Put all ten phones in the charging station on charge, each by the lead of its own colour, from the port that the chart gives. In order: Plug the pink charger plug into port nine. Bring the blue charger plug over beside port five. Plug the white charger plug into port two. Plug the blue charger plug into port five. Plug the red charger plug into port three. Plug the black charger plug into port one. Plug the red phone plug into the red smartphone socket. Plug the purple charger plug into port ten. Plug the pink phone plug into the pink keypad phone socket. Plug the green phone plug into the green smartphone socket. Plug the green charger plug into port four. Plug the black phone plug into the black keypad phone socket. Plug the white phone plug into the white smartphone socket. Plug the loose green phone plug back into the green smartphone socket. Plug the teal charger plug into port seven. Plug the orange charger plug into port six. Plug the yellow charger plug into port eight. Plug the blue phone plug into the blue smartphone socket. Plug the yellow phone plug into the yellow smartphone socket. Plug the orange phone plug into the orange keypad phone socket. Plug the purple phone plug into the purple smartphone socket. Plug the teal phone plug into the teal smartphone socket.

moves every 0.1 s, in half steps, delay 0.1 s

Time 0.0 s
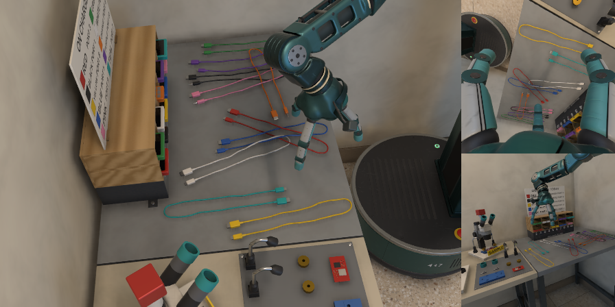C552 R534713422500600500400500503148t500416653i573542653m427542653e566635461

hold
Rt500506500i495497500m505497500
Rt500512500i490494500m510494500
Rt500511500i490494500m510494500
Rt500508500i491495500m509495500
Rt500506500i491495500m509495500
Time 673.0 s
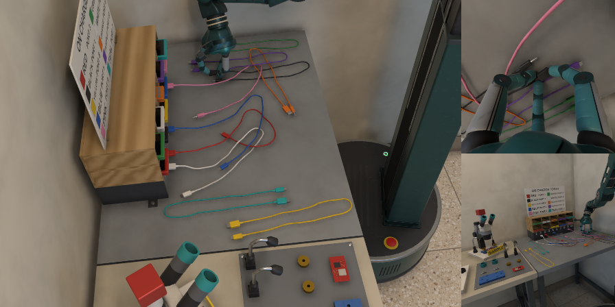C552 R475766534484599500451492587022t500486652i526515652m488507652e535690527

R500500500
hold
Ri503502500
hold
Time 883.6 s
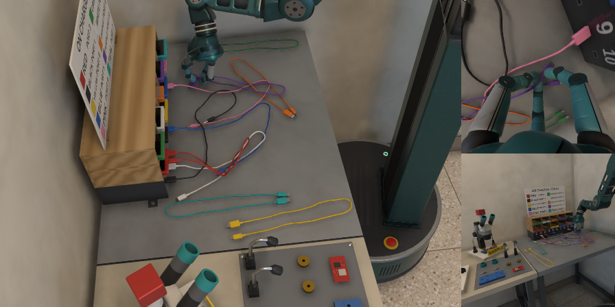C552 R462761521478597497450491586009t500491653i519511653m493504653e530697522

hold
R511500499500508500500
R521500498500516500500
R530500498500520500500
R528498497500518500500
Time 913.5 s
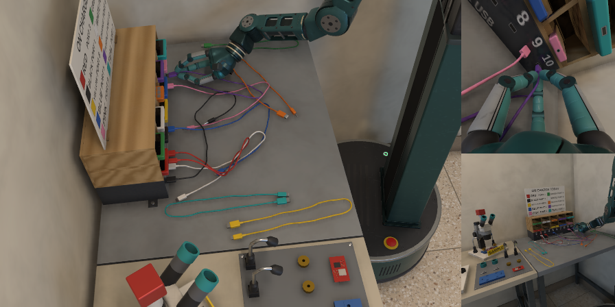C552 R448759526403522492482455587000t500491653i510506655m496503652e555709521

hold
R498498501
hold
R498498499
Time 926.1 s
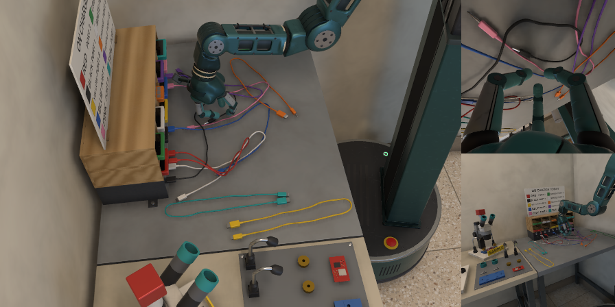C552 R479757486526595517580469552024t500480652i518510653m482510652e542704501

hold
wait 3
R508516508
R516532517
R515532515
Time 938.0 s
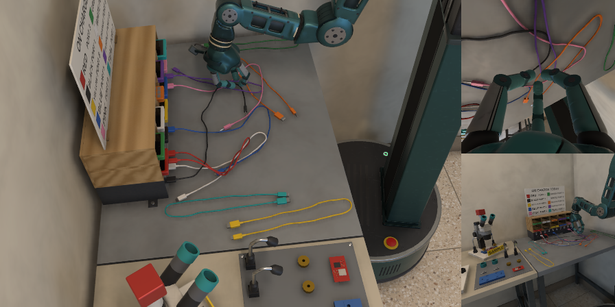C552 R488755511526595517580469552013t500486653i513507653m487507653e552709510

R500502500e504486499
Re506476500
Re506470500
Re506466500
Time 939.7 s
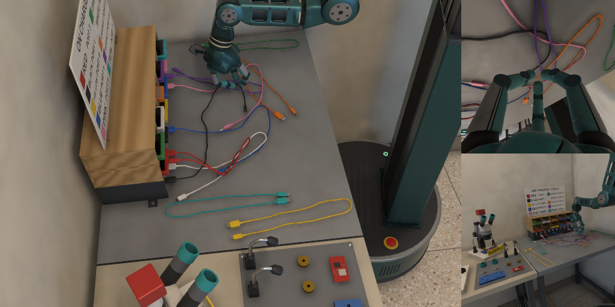C552 R488755511526595518579469552013t500486653i513507653m487507653e553692509

R494500461505456497500
R496500470505442497500
R498500477505434497500
R500500479504434499500
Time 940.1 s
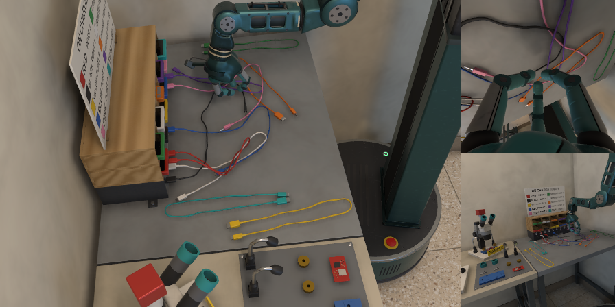C552 R487755503519594529556465575013t500486653i513507653m487507653e551691507

R501500482502434501500
R501500482499434502500
R501500482498434501500
R499500483497436503500
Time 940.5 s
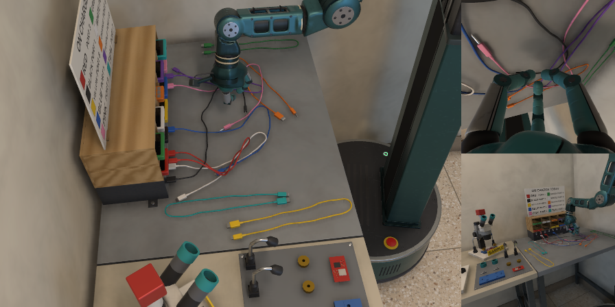C552 R487755499500593536508464593013t500486653i513507653m487507653e553692506

R499500483495434505500
R500500484492434506500
R500500484490436507500
R498500485488436507500
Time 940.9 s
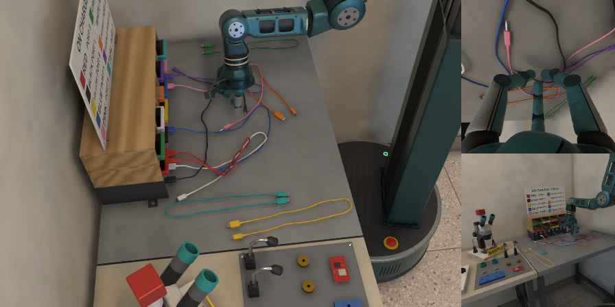C552 R486755495480594526465468588013t500486653i513507653m487507653e557693506

R498500485486436506500
R497502482484436506500
R497502481480438505500
R496502476477440502500
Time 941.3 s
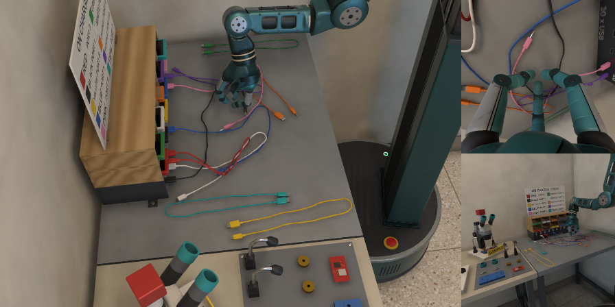C552 R486755491469595506433474570012t500486653i513507653m487507653e557693508

R495510474479450500500
R493516473484464500500
R497512482490482499500
R498504491496494499500
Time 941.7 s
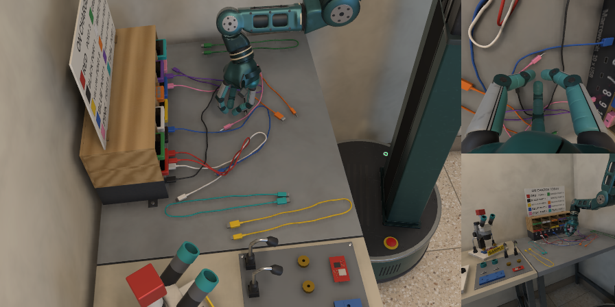C552 R485758485471594482414482548012t500486653i513507653m487507653e551691508

R501500498
hold
Ri505503500
hold
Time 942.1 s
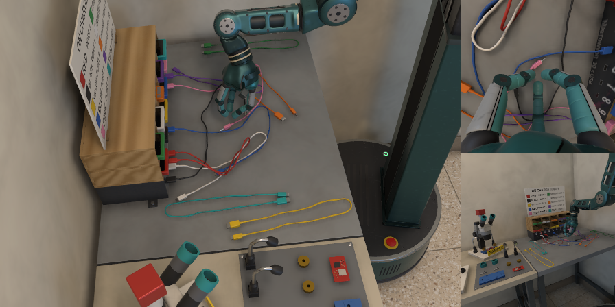C552 R485758485471594481414483547013t500486653i513507653m487507653e551691508

hold
Ri505503500
Ri505503499
Ri505503499
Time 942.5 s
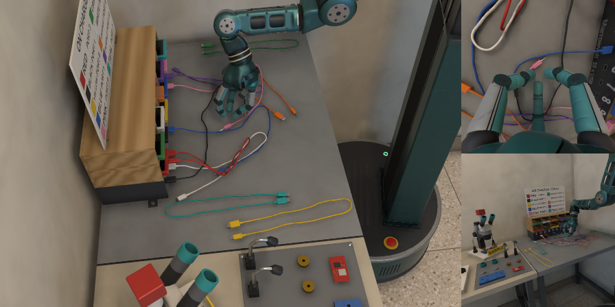C552 R485758485471594481414483548018t500486653i520511653m487507653e551691508

Ri506503500
Ri507504501
hold
Ri504502500
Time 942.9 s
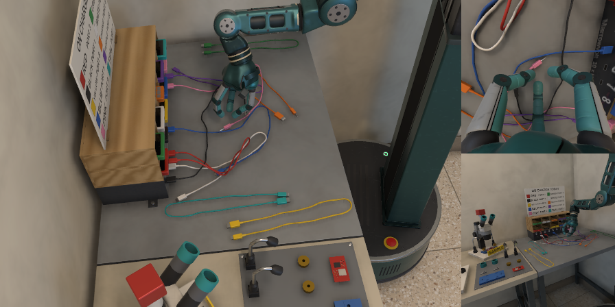C552 R485758485471594481414483548023t500486653i526515653m487507653e551691508

hold
hold
Rt500498500
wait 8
R499510496505498489500
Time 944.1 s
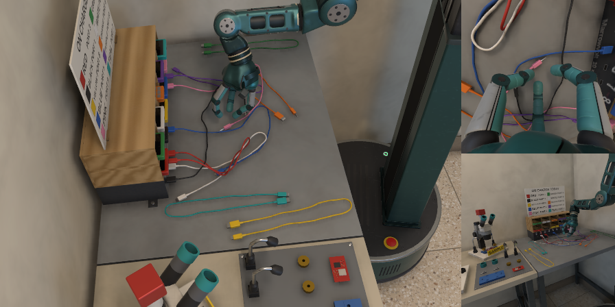C552 R485758485471594481414483548026t500484653i529516652m487507653e551691508

R496520491510498480500
R496524486513498475500
R497524487513496475500
R496522491513498477500
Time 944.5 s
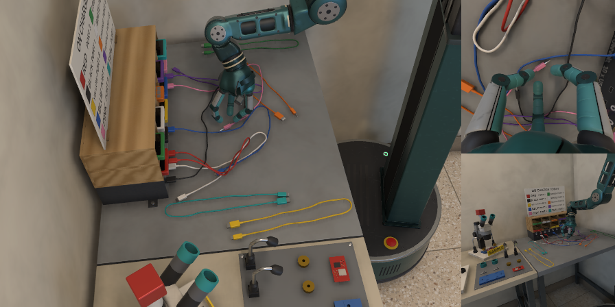C552 R485763483488599489411494545026t500484653i529516652m487507653e539686505

R497520495512500480500
R498514499508500488500
R500510500
R502508501
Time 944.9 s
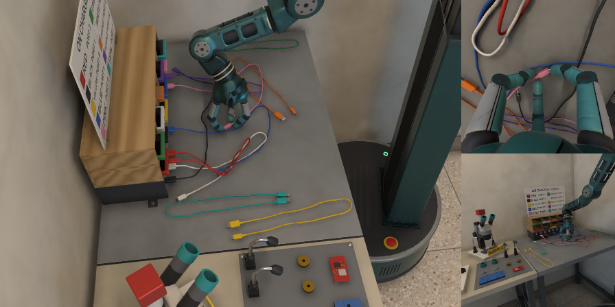C552 R484766482497600495410500544026t500484653i528516652m487507653e529679502

R504508501
Ri501501502
hold
hold
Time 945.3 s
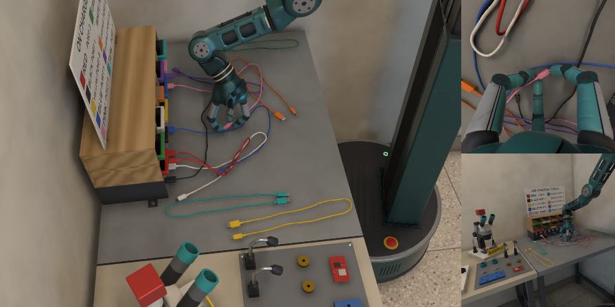C552 R484766482496600494410499544025t500484653i528516652m487507653e529679502

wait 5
Rt500508500m506496499
hold
Rm506496498
Rt500505498m505497498
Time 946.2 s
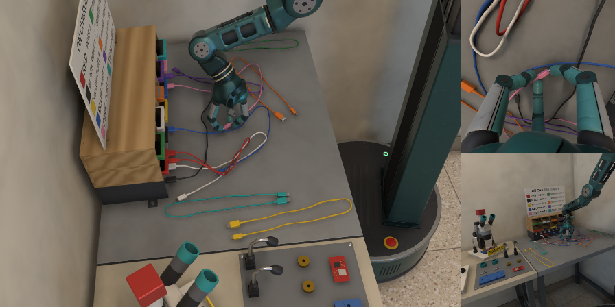C552 R484766482496600494410499544019t500489654i528516652m491505653e529680502

Rt500507497m508496497
Rt500509496m508495496
Rt500511495i501500501m509495495
Rt500512494m510494494
Rt500513493
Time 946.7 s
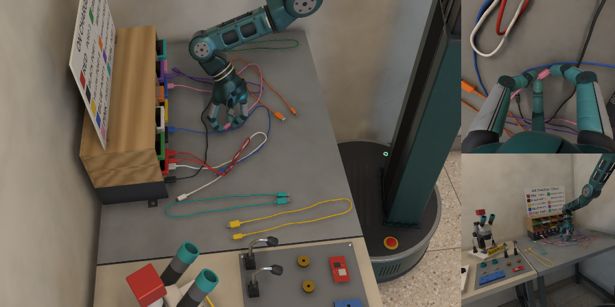C552 R484766482496600494410499544018t500490653i528516652m492505653e529680502

hold
hold
R502500501500500500500
R504492501497500503500
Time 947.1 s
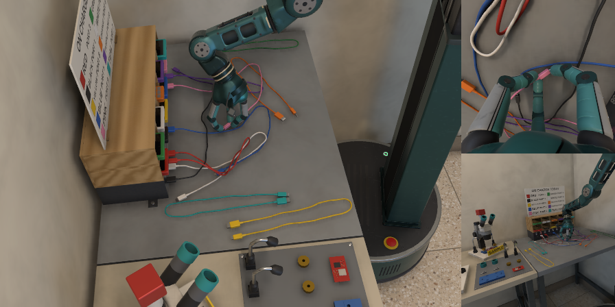C552 R484766482495600494410499544018t500491653i529517653m492505653e530680503

R504480501493500510500t500501499
R503474503489500516500t500502499
R505480504492500512500
Rt500506497m508496495
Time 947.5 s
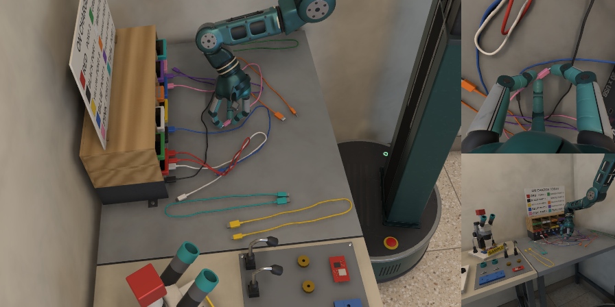C552 R485762483487599488411494545019t500489653i529517653m492504652e539686505

Rt500509496m506496496
Rt500511495m505497497
hold
hold
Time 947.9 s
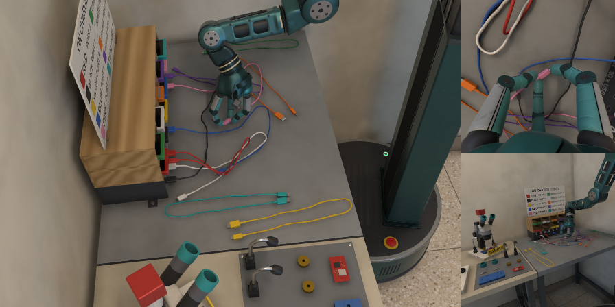C552 R485762482487598488411494545018t500491653i529517653m491505653e540686505

hold
hold
hold
hold
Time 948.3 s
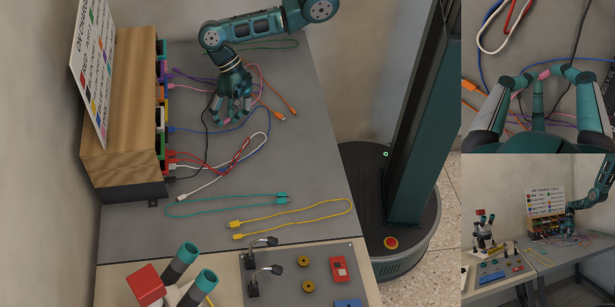C552 R485761483487598488411494545018t500491653i529517653m491505653e540686505

hold
Rt500501500i493496499
Ri495497501m505497497
Ri495497501
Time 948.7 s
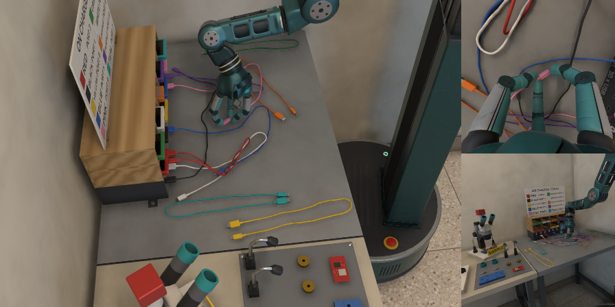C552 R485761483487598488411494545016t500490653i525514653m491505653e540686505

Rt500503498i495497501m504498498
Rt500505497i494497500
Rt500507496i493496499
Rt500508495i493496498m503498498
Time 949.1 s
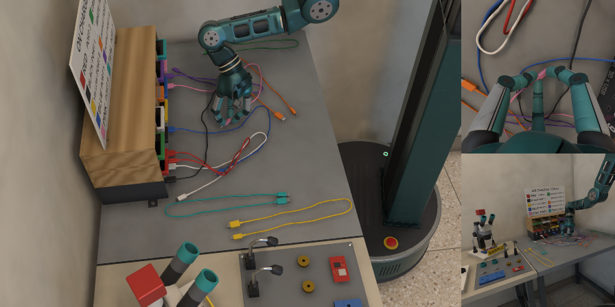C552 R485761483487598488411494545012t500491653i520512654m491505653e540686505

hold
Rt500501500i492496498
Rt500501501
Rt500502501
